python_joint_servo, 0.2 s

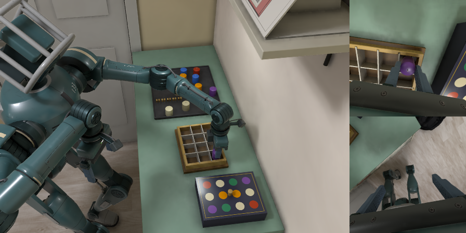R joints 126 45 -91 121 -56 97 -102, 319 -150 1093, 0 0 -100, 0 -100 0, 110. L joints 84 15 -81 46 81 -92 52, 623 161 885, 0 0 -100, 38 -93 -1, 33. Torso joints 342. Base. Camera 712 -618 1865, -22 66 -71, 95 30 -1
right.servo_j([2.191, 0.791, -1.593, 2.111, -0.978, 1.699, -1.787])
right.gripper.move(0.110)
left.servo_j([1.468, 0.266, -1.413, 0.796, 1.405, -1.599, 0.908])
left.gripper.move(0.033)
torso.move(0.342)
base.move(0.000, 0.000, 0.000)

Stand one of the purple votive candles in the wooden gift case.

left.servo_j([1.452, 0.266, -1.414, 0.795, 1.398, -1.583, 0.907])
left.gripper.move(0.027)
